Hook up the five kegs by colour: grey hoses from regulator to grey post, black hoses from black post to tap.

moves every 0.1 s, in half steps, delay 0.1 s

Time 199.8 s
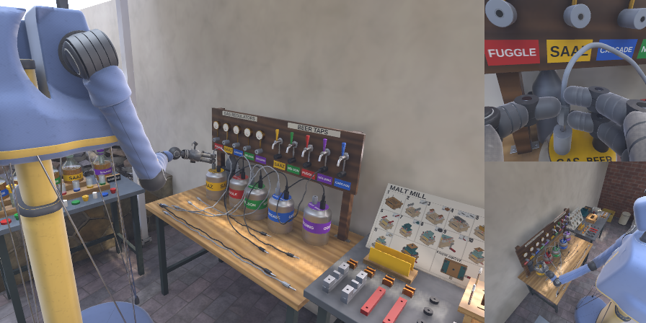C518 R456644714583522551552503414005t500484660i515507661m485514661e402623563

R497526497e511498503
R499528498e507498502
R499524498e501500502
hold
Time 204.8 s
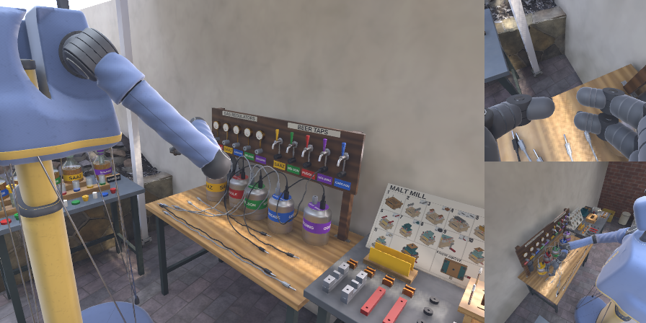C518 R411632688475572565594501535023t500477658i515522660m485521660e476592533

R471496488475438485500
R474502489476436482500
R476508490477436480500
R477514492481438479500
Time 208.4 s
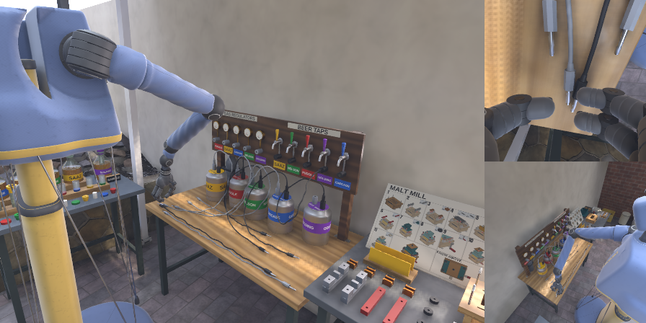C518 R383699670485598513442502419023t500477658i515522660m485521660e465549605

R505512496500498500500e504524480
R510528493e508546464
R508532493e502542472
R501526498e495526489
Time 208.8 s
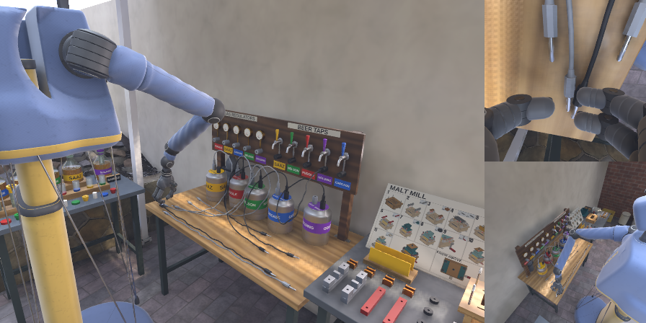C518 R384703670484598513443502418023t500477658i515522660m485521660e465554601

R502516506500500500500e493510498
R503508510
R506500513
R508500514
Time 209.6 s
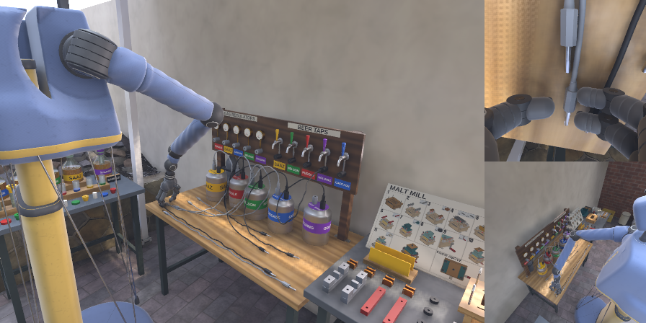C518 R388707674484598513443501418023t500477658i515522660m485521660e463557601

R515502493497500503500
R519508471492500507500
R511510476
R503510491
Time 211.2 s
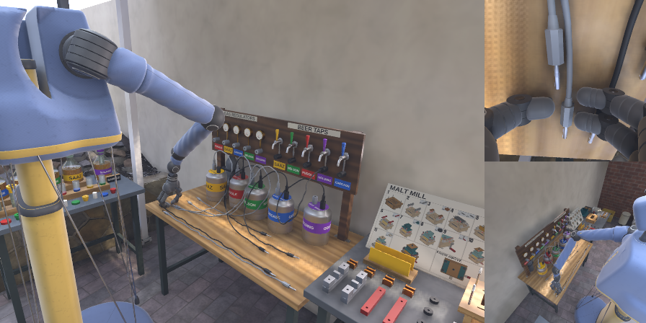C518 R390709672482598510434496425023t500477658i515521660m485521660e465560598

hold
Rt500502500i500498500m500499500
Rt500505500i500495500m500495500
hold
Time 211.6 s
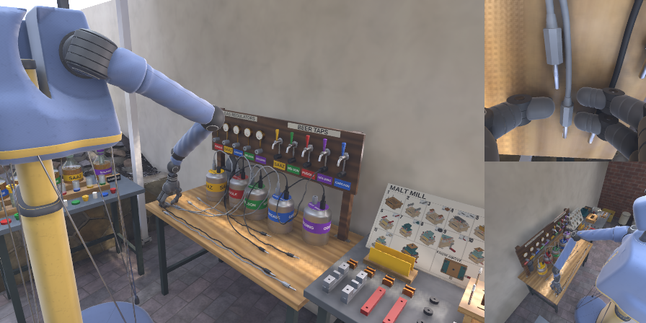C518 R390709672482598510434496425022t500477658i515521660m485521660e465560597

Rt500504500i500495500
Rt500503500i500495500m500496500
Rt500503500i500495500m500496500
R498500501t500503500i500495500m500496501
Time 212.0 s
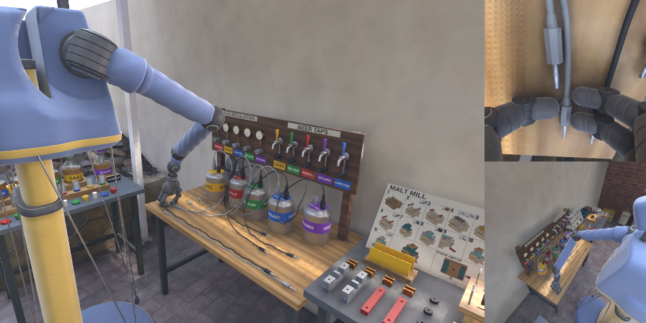C518 R390709672482598510434496425012t500482658i515517660m485516659e465560597

Rt500499500i500494500m500501501
Ri500495500m500501500
Ri500494500
Ri500494499
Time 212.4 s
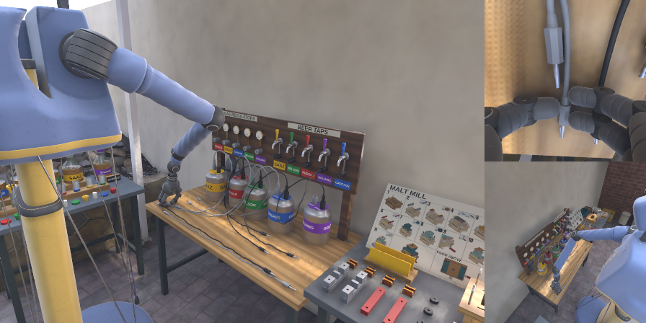C518 R390709672482598510434496425009t500482659i515512661m485515660e465560598

Rt500502500i500498499m500499500
Rt500504498i500497498m500497499
Rt500505498
hold
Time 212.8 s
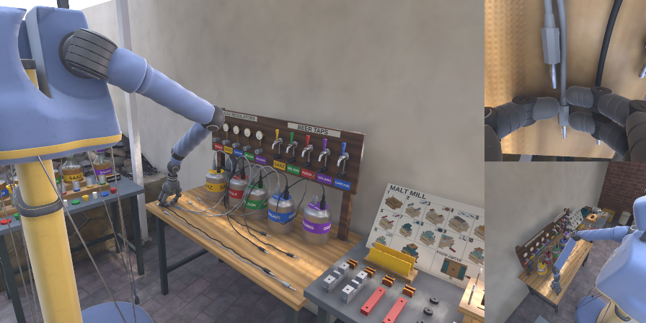C518 R390709672482598510434496425008t500482659i515510661m485515660e465560598

hold
R498468501t500504498i500496498m500497499e512478505
R500432500501502498500t500505498m500496499e526456505
R509402503501512498500i500495497e540444494
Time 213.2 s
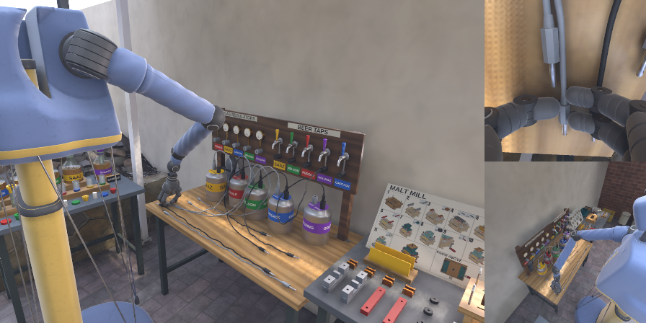C518 R390707672482598510434496425007t500483659i515509661m485514660e466558598

R521390506500524500500t500506497m500495498e547444484
R535390512500538500500t500507497i500494497e547450477
R548400515499550498500t500507496m500494497e546458472
R553408517499556498500e539466471
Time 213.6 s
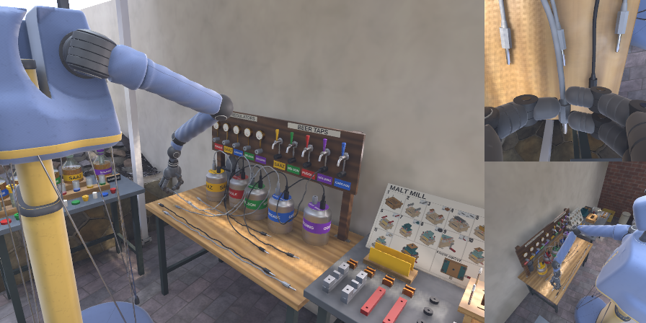C518 R395684673485598515422497438007t500483659i515509661m485514660e476546595

R553410517501558498500t500508495i500493496m500493497e534466475
R553410517501558498500e530464481
R553408517499556498500t500510495e524462489
R553410515499556498500e519460494
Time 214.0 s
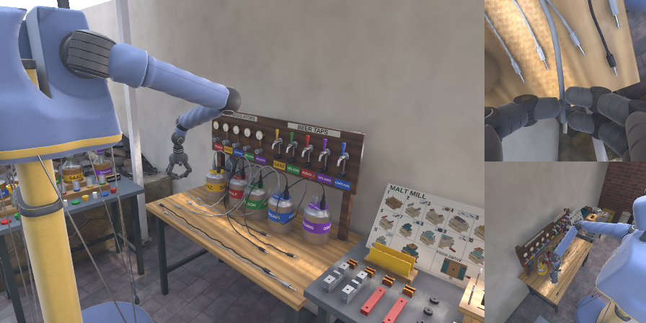C518 R408664677494598521403499477006t500483659i515509661m485514660e485538589

R551412516499556498500t500511494i500492495m500492496e515458500
R551410518499556498500
R551410518499556496500t500512493i500491495m500490495
R554410519499556496500
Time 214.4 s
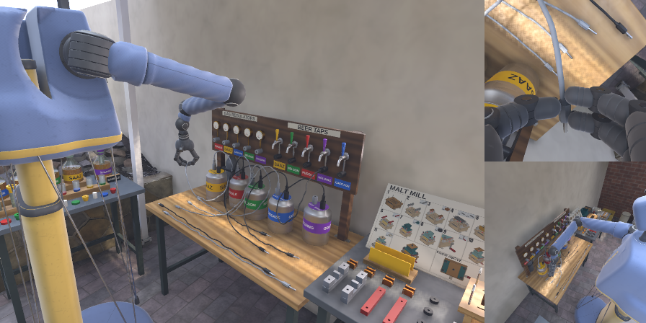C518 R421644680504598521402500520006t500484660i515509661m485514660e489528588

R552414520498554499500i500490494e499430523
R559422530498552499500t500513492i500489494m500489495e497408530
R566432539497548497500e490428530
R571454550497538497500t500514491m500488494e486438529
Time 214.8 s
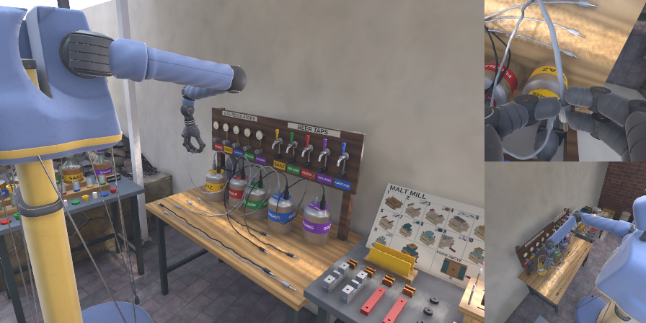C518 R434626685513598517418501558006t500484660i515509661m485514660e489513592

R575478563499526498500t500515491i500488493e479422535
R569498563499514498500e477438534
R551508551t500516490i500487492m500488494e480480525
R531508533t500513492i500488493m500494498
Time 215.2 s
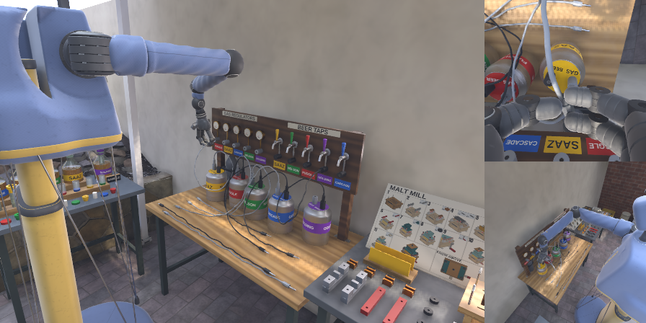C518 R450621698517598512433503574000t500488658i515507660m485506656e485498599

Ri500487493m500496499
R498500501t500514491i500486493m500496499
Rt500512492i500487493m500497499
R496498499502500499500t500510494i500488495m500499501
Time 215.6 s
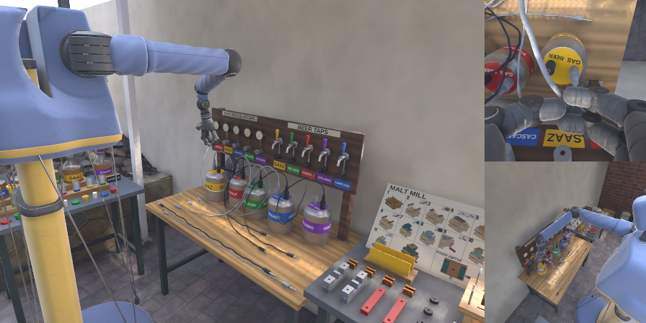C518 R455622702517598512433503574000t500489658i515507660m485502655e483499601

Rm500498500
hold
Rt500511493i500487494
hold
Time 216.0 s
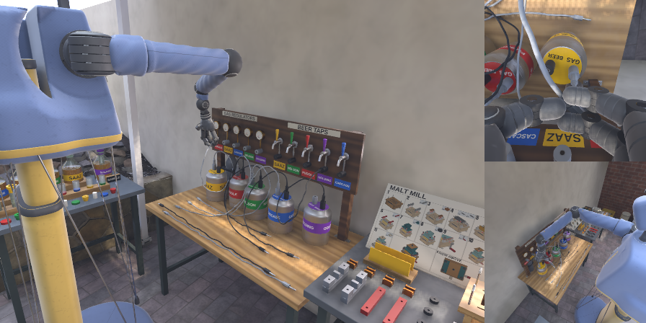C518 R455622702517598513433502574000t500489659i515507661m485502656e484499600

hold
Rt500512492m500497499
hold
hold
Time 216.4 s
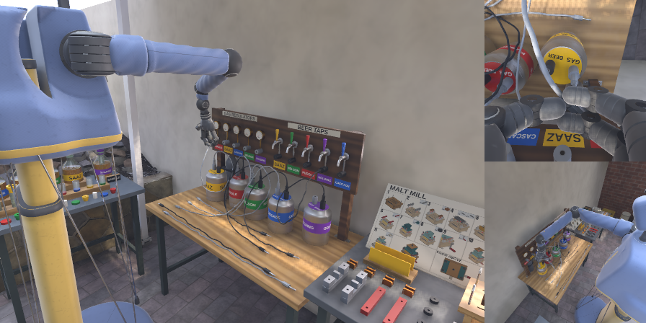C518 R455622702517598513433502574000t500489659i515506661m485502657e484499600

hold
hold
R468502483
R437508465
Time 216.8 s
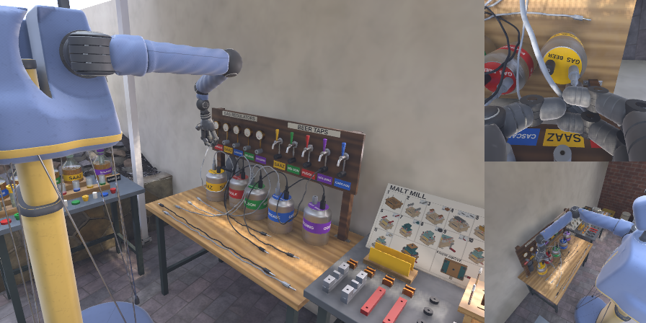C518 R455622702517598513433502574000t500489659i515507661m485502657e484499600

R422516457500496500500e497516503
R418528456498490501500e493520506
R420544462498484501500e490532509
R426558470498480501500e485542513
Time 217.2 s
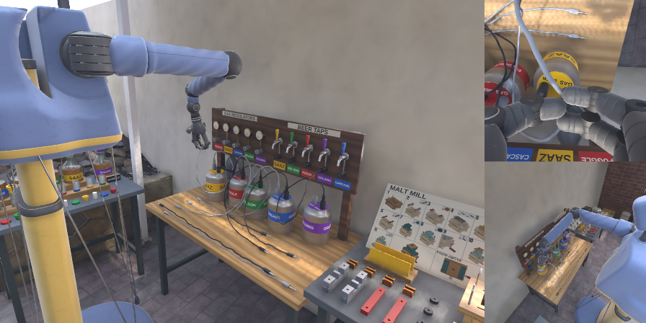C518 R440626693517598513430502571000t500489659i515507661m485502657e484502600

R433572478498474501500e486548510
R442576486500470500500t500513491i500486492m500496498e484546511
R444582488500468500500t500515490i500484491m500495497
R447580489500466500500t500518487i500482489m500493495
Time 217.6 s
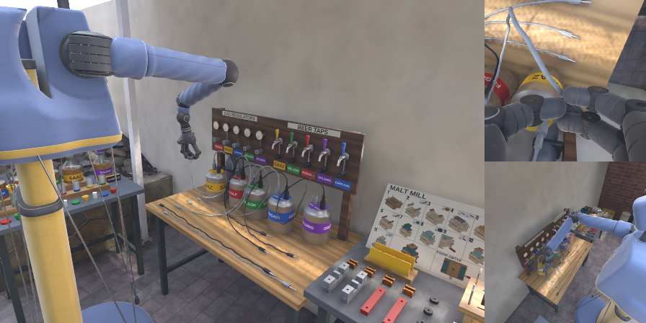C518 R425642688514598516418503557000t500489659i515507661m485502657e480511604

R445584490500466500500t500520486i500481488m500491494
R447582491501468502500t500522483i500479486m500490493e478554509
R447580491501468502500t500523482i500477485m500488492e478548509
R447584489500466500500e472548512
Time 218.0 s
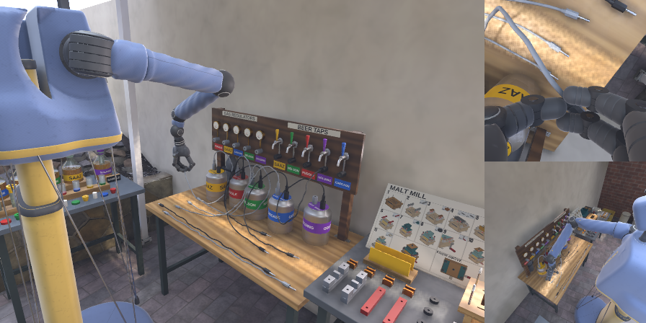C518 R413661686510598518406503534000t500490659i515507662m485501657e475523606

R449584490500468500500e470552511
R456584492500472500500t500523482e469554509
R460588493501476502500e469556507
R471588494501482502500e474574491
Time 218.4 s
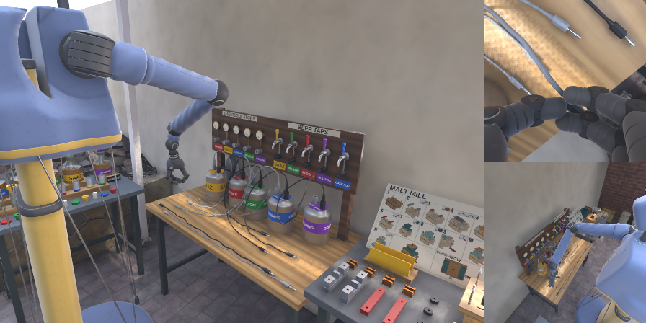C518 R402680684505598519401503510000t500490659i515507662m485500657e468534609

R482586495502488499500e480590475
R488580495502494499500
R495564497
R498546499
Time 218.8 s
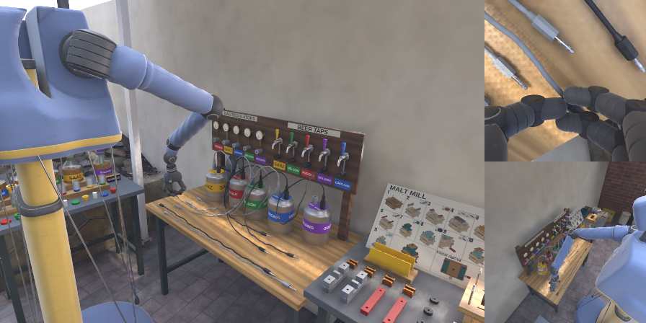C518 R398700683502598520400502500000t500490659i515507662m485500657e462550607

R498524499
R500506500i500478485
R500498500t500519486i500480488m500492494
Rt500516488i500483490m500494496
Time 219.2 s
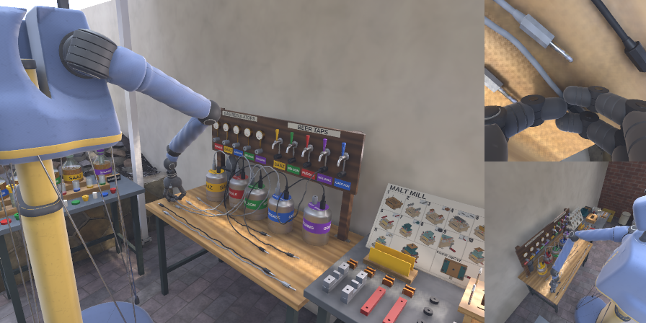C518 R398706683502598520400502500000t500490659i515507662m485500657e460555606

Rt500514490i500484491m500496497
Rt500508493i500491494m500502499
Rt500496497i500504497m500513502e502512491
Rt500488500i500513498m500518502
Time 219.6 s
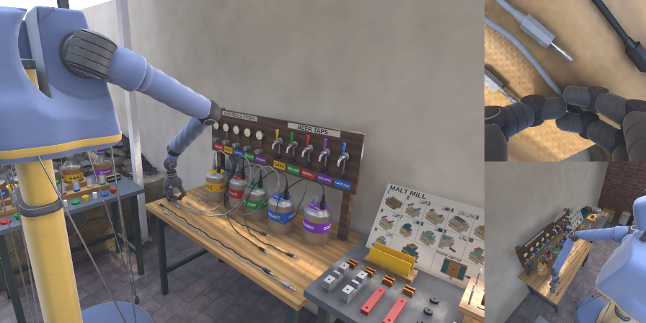C518 R398706683502598520400502500000t500490660i515507662m485501657e460555606

Rt500486501i500515499m500518503
Rt500488501i500515500m500515502
Rt500495500i500510500m500511502
Rt500500499i500506500m500508501
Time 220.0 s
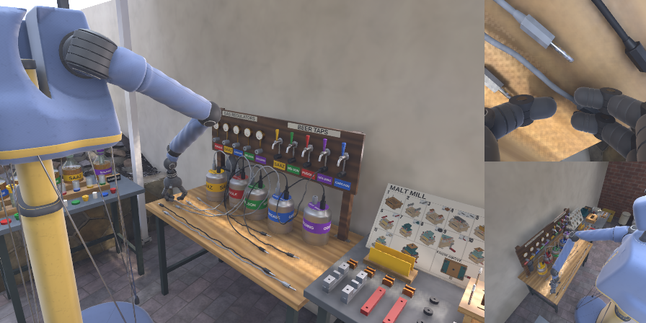C518 R398706683502598520400502500021t500477659i515521660m485519660e460556605

Rt500501500
Ri500499500m500498500
Ri500496500m500496499
Ri500495500m500495499
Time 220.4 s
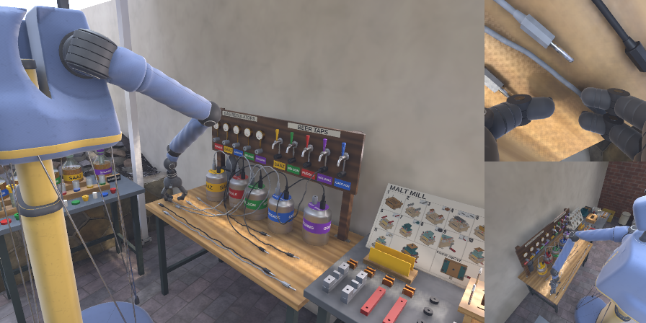C518 R398706683502598520400502500028t500477659i515526660m485526661e460556605

Rm500497500
hold
R498480501500494500500
R496458501498486501500
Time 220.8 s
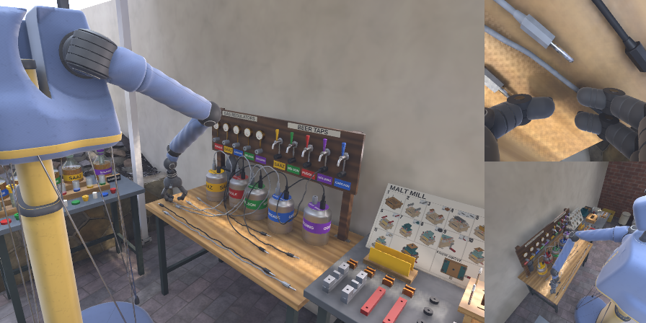C518 R398706683502598520400502500023t500477659i515522660m485522660e460556605

R495460504497472503500
R492482502497458503500
R493494504497450503500e504486505
R492496507495448504500e499498502
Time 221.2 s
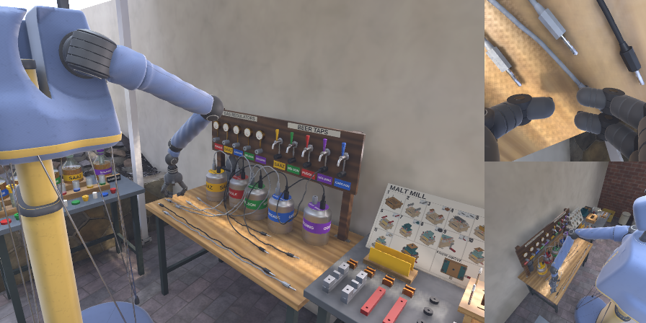C518 R397700683497598519402501479023t500477659i515521660m485522660e463549606

R493496504495454504500e493494511
R493496504497462503500e491496511
R495498504498476501500e493504504
R496498499498490501500
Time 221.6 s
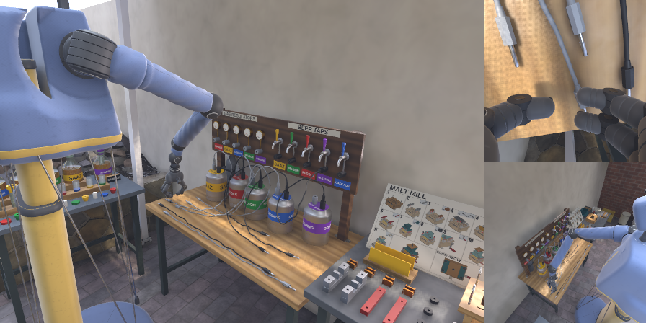C518 R396699684488598513415497447023t500477659i515521660m485522660e462547608

hold
hold
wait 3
R498500501
hold
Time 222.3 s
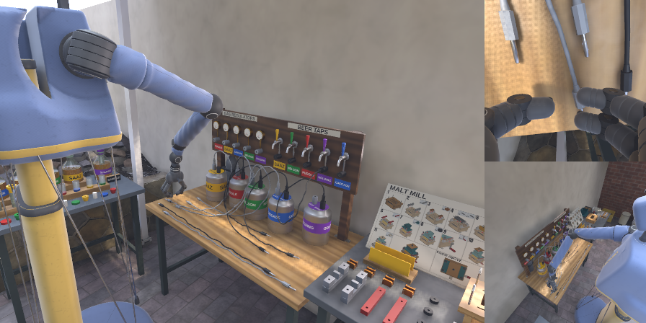C518 R395699684487599512418496443023t500477659i515521660m485522660e462548608

hold
R480498504504484499500e496520493
R463498509508468498500e487522500
R457500511507464496500e479510513
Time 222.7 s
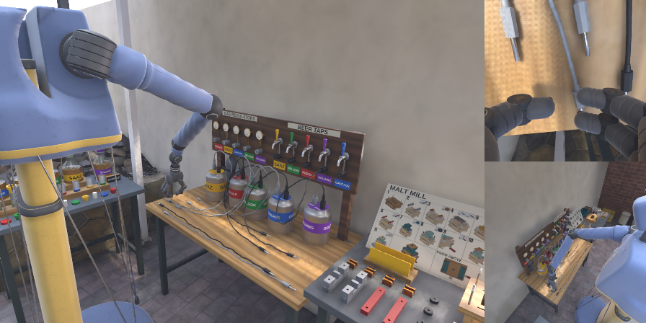C518 R394700685487598512421497439023t500477659i515521660m485522660e462549607

R462498512508468498500e482508510
R478500504504480499500e492510500
R492498500
R498498501
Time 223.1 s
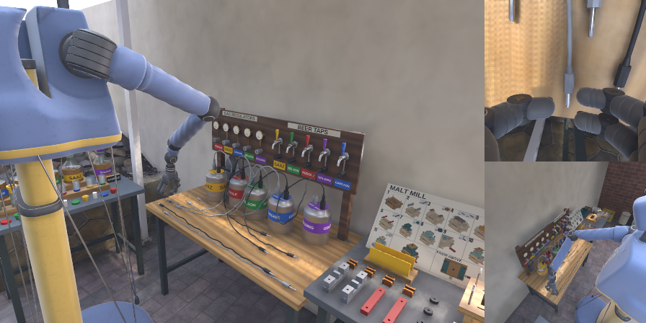C518 R387700686486598514437501423023t500477659i515521660m485522660e459551609

hold
hold
hold
R511516486496498501500e501518489
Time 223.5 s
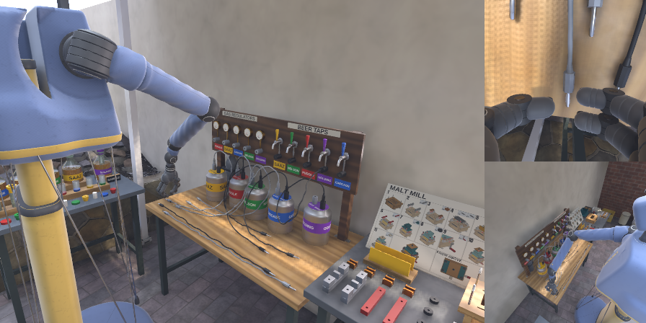C518 R386700687486598514437501423023t500477659i515521660m485522660e458551609

R524536474490496503500e502542472
R521544479492498502500e493548477
R511542488
R503524495499500498500
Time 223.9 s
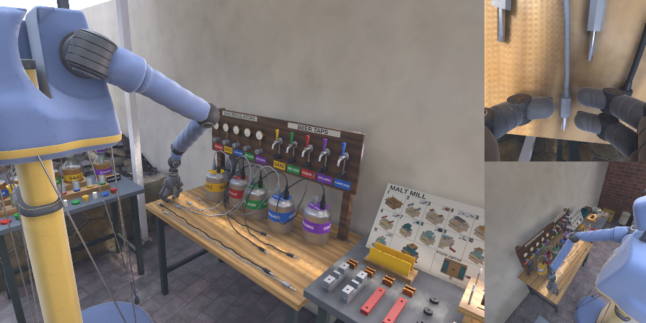C518 R390708683484598509438497421023t500477659i515521660m485522660e458558605

hold
hold
hold
Rt500503500i500496500m500496500
Rt500504500i500495500m500495500
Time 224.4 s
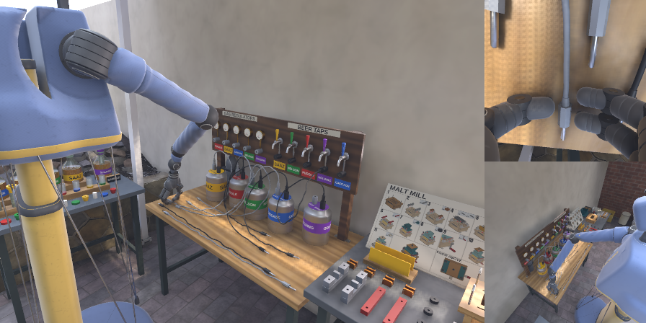C518 R391710682484598508438497421023t500477659i515521660m485522660e457560605

Rm500495500
Rt500504500i500495500m500495500
Rt500504500i500495500m500495500
Rm500495500
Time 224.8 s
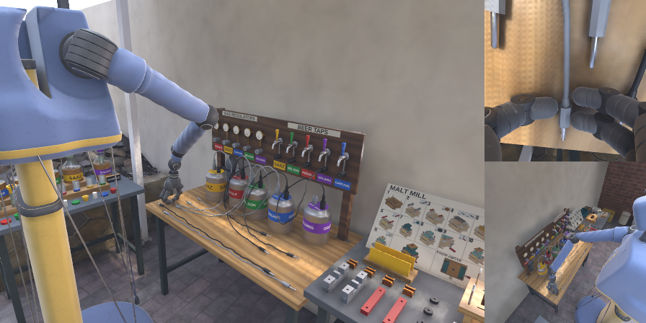C518 R391710682484598508438497422014t500481659i515516660m485516660e457560605

Rt500499499i500495500m500500499
Ri500495500m500501499
R498500501i500495500
Ri500495500
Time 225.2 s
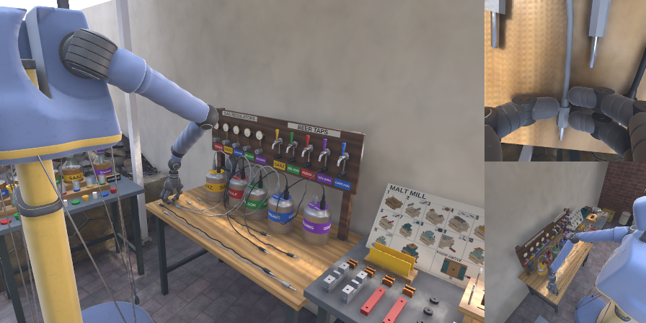C518 R391710682484598508438497422010t500481659i515511660m485515660e457560605

Ri500495500
Rt500505498i500497498m500497499
Rt500513494i500492495m500491496
Rt500520489i500486491m500485492
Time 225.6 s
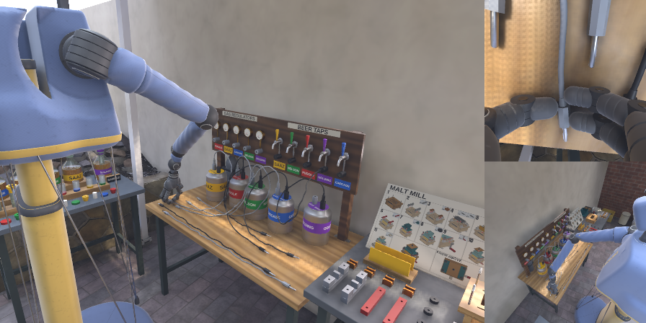C518 R391710682484598508438497422009t500481658i515507660m485515660e457560605

Rt500521487i500484489m500483490
Rt500521486i500483489m500482490
Rt500522486i500482489m500481490
Rt500522485i500481488m500481489
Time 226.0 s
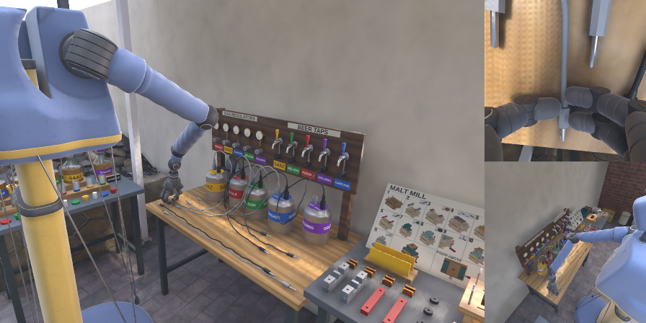C518 R391710682484598508438497422006t500484658i515508660m485514660e457560605

Rt500523485m500480489
Rt500524483i500480487m500479488
hold
R498494501
